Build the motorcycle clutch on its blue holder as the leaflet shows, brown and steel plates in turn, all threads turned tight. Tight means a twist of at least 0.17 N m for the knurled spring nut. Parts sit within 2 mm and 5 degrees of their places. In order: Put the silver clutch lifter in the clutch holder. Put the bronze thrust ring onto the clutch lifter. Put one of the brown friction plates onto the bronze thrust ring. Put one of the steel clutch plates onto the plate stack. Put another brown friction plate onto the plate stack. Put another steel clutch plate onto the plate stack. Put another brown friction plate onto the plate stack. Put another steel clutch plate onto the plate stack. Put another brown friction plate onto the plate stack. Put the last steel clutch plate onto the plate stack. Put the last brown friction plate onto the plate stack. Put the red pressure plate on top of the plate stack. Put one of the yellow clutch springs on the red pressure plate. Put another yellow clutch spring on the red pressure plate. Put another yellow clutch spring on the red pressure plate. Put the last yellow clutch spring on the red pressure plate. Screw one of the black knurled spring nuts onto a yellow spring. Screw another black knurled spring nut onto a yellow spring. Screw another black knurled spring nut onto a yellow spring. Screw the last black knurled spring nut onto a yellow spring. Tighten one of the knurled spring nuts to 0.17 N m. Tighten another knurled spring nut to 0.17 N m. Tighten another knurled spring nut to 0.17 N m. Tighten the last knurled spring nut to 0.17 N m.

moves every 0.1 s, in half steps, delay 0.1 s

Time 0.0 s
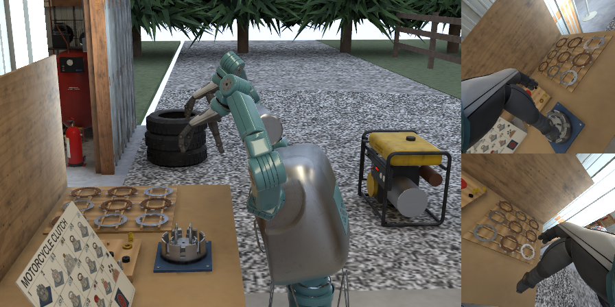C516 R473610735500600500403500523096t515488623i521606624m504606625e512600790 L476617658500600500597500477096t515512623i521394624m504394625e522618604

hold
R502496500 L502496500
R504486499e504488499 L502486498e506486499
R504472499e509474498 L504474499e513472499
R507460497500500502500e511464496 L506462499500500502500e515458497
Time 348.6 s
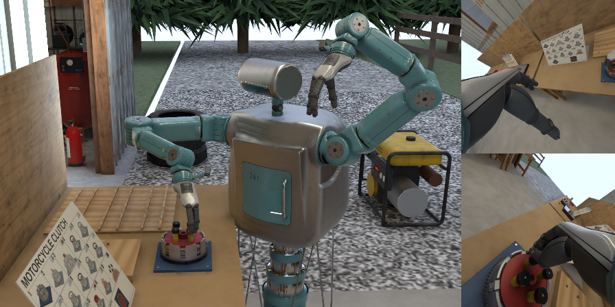C516 R469670628503600491520491402000t527550618i523556624m508558625e418617714 L558573601500600500563500578096t515512623i521394624m504394625e631567631

Rt493512494m498485493
R499500502500500500500
hold
hold
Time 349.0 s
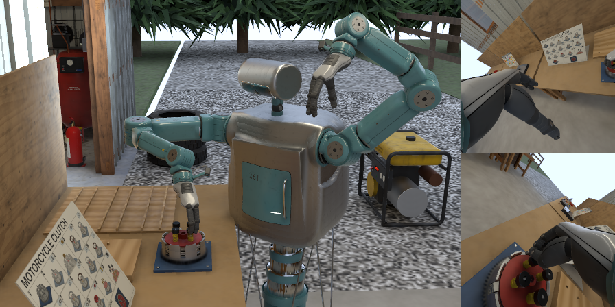C516 R469670628503600490520490402000t526551618i524556625m509555625e418617713 L557573601500600500563500578096t515512623i521394624m504394625e631567631

Rt493511494i497486495
hold
Rt494507495i497489496m497490494
Rt493493501i499499499m497498498
Rt491478504i501510501m499508500
Rt491474505i501514502m500513501
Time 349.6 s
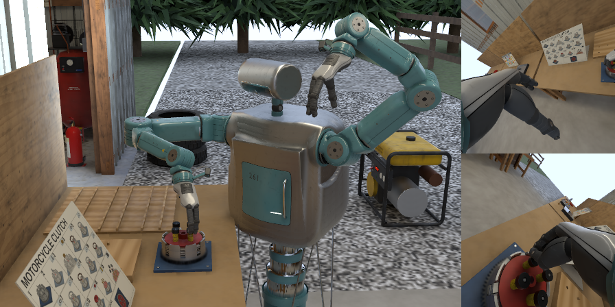C516 R469670627503599490520490402000t525550617i522557625m507555624e418617713 L557573601500600500563500578096t515512623i521394624m504394625e631567631

Rt489470506m500513501
R494506506t488472506i500505500m499507501
Rt486471506m499502500
Rt485470506i500499499
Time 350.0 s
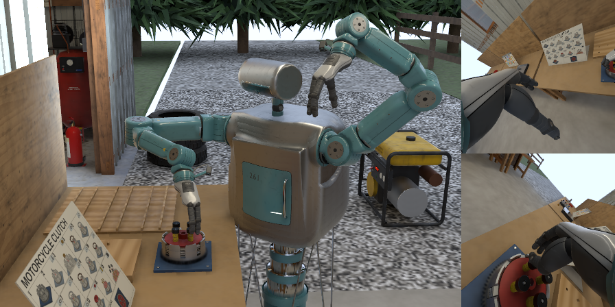C516 R470669627504599490520489403014t522540618i523570627m506568625e418617713 L558573601500600500563500578096t515512623i521394624m504394625e631567631

Rt485470506m500499500
Rt484471506
Rt484471505i500499500
Rt484470504
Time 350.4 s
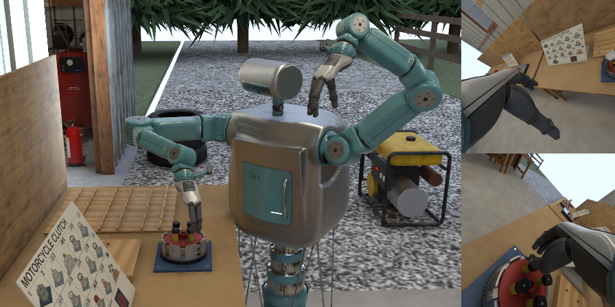C516 R471668627504599489520489403015t520538621i523569626m506567625e418617712 L558573601500600500563500578096t515512623i521394624m504394625e631567631

Rt483469503
Rt482468503i501499499
Rt482467503
R485504509505502503500t481465503
R485486509t481464502
R485478509504502505500t481463501
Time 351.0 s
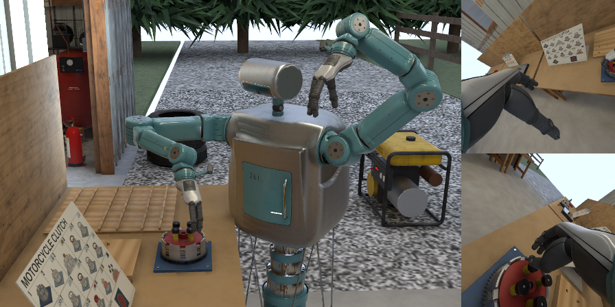C516 R471667627503599490519490402019t516533623i524567625m506567625e418616712 L558573601500600500563500578096t515512623i521394624m504394625e631567631

R496488507t495487499
R504496501502498501500t510514501
Rt513521501
Rt510517500
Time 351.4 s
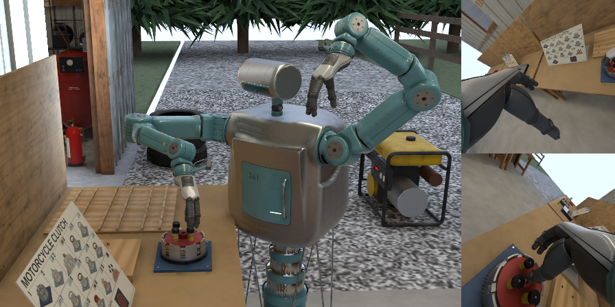C516 R470665628502600492519492402039t507513625i524567625m506567625e418614713 L557573601500600500563500578096t515512623i521394624m504394625e630567631

Rt505509499
hold
hold
hold
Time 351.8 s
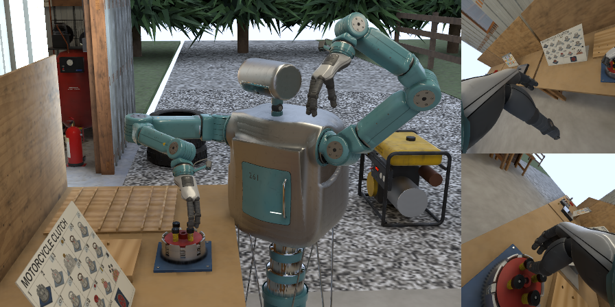C516 R470665628502600492519492402026t515526624i524567625m506567625e418614713 L557573601500600500563500578096t515512623i521394624m504394625e631567631

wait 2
R498504499500494500500
R498506499500488500500
R497508501500484500500
R499508502500480500500
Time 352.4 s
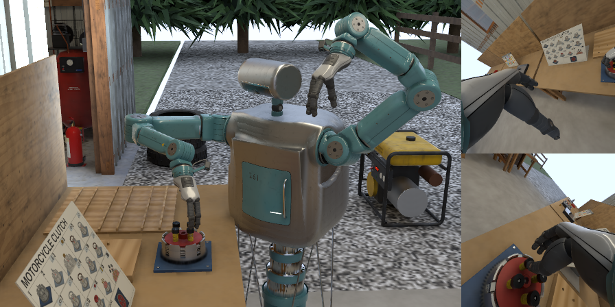C516 R470665628502600492524492403026t515526624i524567625m506567625e418614713 L557573601500600500563500578096t515512623i521394624m504394625e631567631

R499504502500476500500
R497502501500472500500
R497500501500468500500
R496500502500464500500e500502500
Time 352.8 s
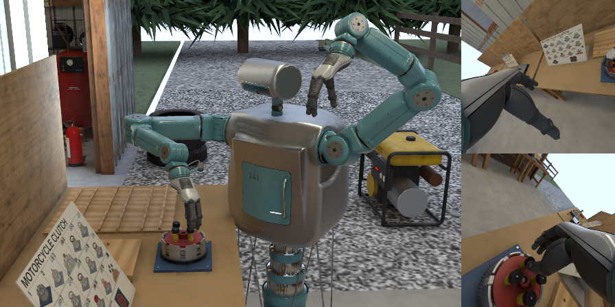C516 R469666628503600492540492409026t515526624i524567625m506567625e418615714 L557573601500600500563500578096t515512623i521394624m504394625e631567631

R496500502500464500500
R496500502500464500500
R496500502500464500500
R496500502500464500500
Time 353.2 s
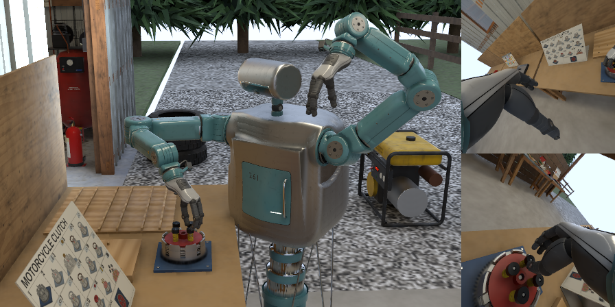C516 R468666629505600494562492422026t515526624i524567625m506567625e418617713 L557573601500600500563500578096t515512623i521394624m504394625e631567631

R497500501498468499500
R497500501498474499500
R497506501500480500500
R500514500502486501500
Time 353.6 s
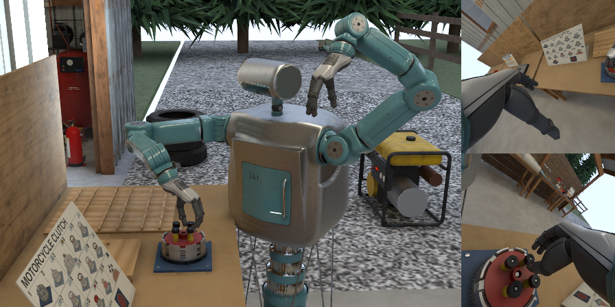C516 R468666629507600494578491438026t515526624i524567625m506567625e418621711 L557573601500600500563500578096t515512623i521394624m504394625e631567631

R500518500500490500500
R500518500499492502500
R500512500499494502500
hold
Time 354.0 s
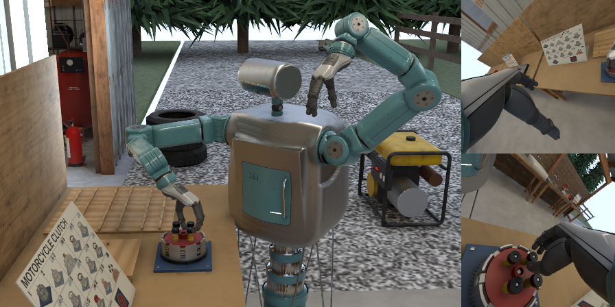C516 R468670629508600495583491445026t515526624i524567625m506567625e419623709 L557573601500600500563500578096t515512623i521394624m504394625e631567631

hold
hold
Rt500504500i500496500m500495500
hold
Rt500504500i500496500m500495500
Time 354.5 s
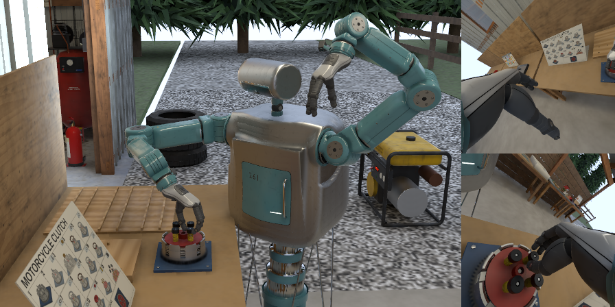C516 R468670629507600495584491446023t515527624i524565625m506565625e419624709 L557573601500600500563500578096t515512623i521394624m504394625e631567631

Rt500499500i500496500m500495500
Ri500496500m500495500
Ri499495500m501500500
Ri499497500m500501499
Rt501511498i499496499m500495498
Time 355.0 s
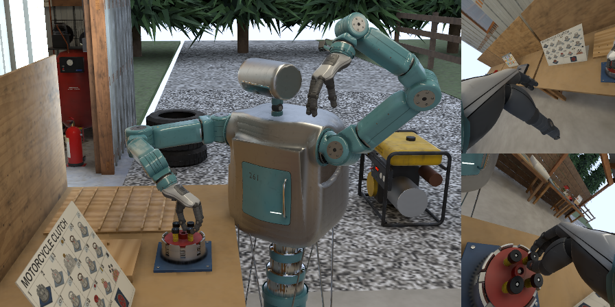C516 R468670629507600495584491446019t515527624i524560626m507561626e419624709 L557573601500600500563500578096t515512623i521394624m504394625e631567631

Rt502520495i498492497m499490496
Rt502517495
Rt502519494i498491496m499490496
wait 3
R500498500501508498500e498490503
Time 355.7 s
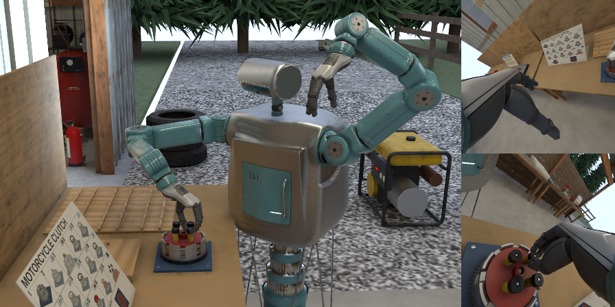C516 R468670629507600495584491446015t515530624i523560625m506559625e419624709 L557573601500600500563500578096t515512623i521394624m504394625e631567631

R500500500500522500500e494482513
R500500500500532500500
R500500500500536500500
R498500499500538500500
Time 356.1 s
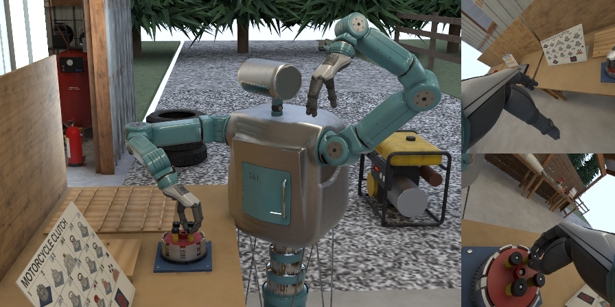C516 R468670629506600494576491435015t514530624i523560625m506560625e418621711 L557573601500600500563500578096t515512623i521394624m504394625e631567631

R498498499500538500500
R500500500500536500500t504519494m500490495
R498500499500536500500t506521493i498490497m500488494
R497498501500538500500t508524491i498490496m500486493
